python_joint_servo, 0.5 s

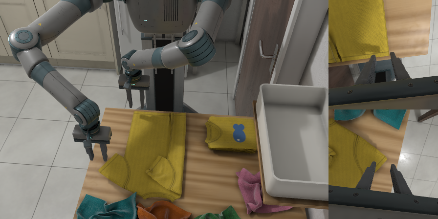R joints 86 36 -106 89 87 -71 57, 654 -228 100, 0 0 -100, -5 -100 0, 42. L joints 93 -10 -123 115 78 -59 125, 343 -110 69, 0 0 -100, -5 -100 0, 41. Torso joints 770. Base. Camera 1392 65 1184, -68 -3 -74, -4 100 -1
right.servo_j([1.498, 0.625, -1.849, 1.549, 1.510, -1.247, 0.996])
right.gripper.move(0.042)
left.servo_j([1.625, -0.178, -2.141, 2.004, 1.354, -1.022, 2.178])
left.gripper.move(0.041)
torso.move(0.770)
base.move(0.000, 0.000, 0.000)

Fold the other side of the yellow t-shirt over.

right.servo_j([1.503, 0.628, -1.845, 1.554, 1.513, -1.254, 0.997])
left.servo_j([1.693, -0.162, -2.079, 2.047, 1.429, -1.046, 2.165])
torso.move(0.731)
